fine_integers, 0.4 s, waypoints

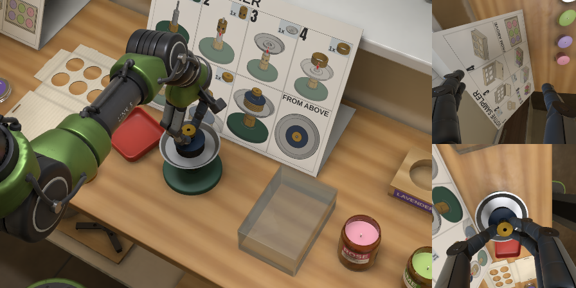R 476 -47 130, -11 -2 -99, -98 -17 11, 16, tips 0 -17 144, 12 17 146, -12 13 146. L 383 547 280, 35 29 -89, -94 11 -33, 126, tips 0 75 145, 12 -74 147, -12 -74 147. Base. Camera 39 -726 1154, 35 48 -80, 77 -64 -4
47556,-4695,12968,23370,-19666,-1105,1563,0,-1742,14385,1152,1712,14583,-1151,1348,14554,38328,54748,27964,-18378,19465,-404,12610,0,7518,14543,1151,-7405,14655,-1152,-7405,14655,0,0,0

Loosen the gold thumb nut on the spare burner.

47477,-5085,13026,15516,-26629,-1444,2346,0,-2179,14434,1151,2170,14600,-1152,1794,14584,38319,54704,27993,-18367,19450,-407,12610,0,7520,14542,1151,-7410,14652,-1151,-7410,14652,-7,8,1
